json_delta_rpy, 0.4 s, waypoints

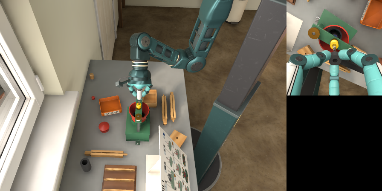R 206 260 258, 0 0 -100, 62 -78 0, 17, tips 0 -15 151, 15 9 151, -15 9 152. Base. Camera -189 758 1042, 38 -50 -78, -78 -63 3

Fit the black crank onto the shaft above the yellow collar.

{"arm": {"position": {"x": 0.4, "y": 2.4, "z": -17.7}, "rotation": {"roll": -1.0, "pitch": -0.9, "yaw": -1.5}, "grip": 0.02, "thumb": {"thumb_x": 0.0, "thumb_y": 20.1, "thumb_z": -11.7}, "index": {"index_x": -28.0, "index_y": -14.0, "index_z": -19.1}, "middle": {"middle_x": 28.8, "middle_y": -14.9, "middle_z": -19.8}}}
